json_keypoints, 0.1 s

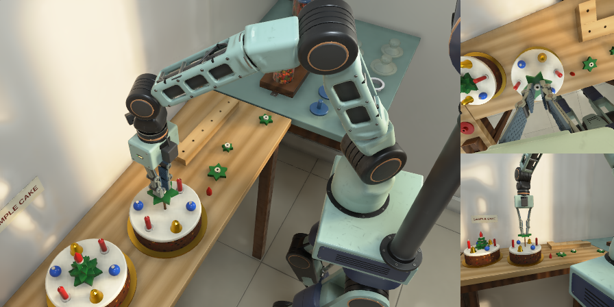R 478 146 162, 1 1 -100, -25 -97 -1, 15. Camera 130 708 1018, 20 -63 -75, -95 -31 1
{"arm": {"points": [476.8, 145.3, 282.0, 482.1, 163.3, 162.1, 473.3, 129.1, 161.8]}}

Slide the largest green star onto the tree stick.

{"arm": {"points": [477.1, 144.4, 260.0, 481.9, 160.6, 140.1, 474.0, 129.9, 139.8]}}
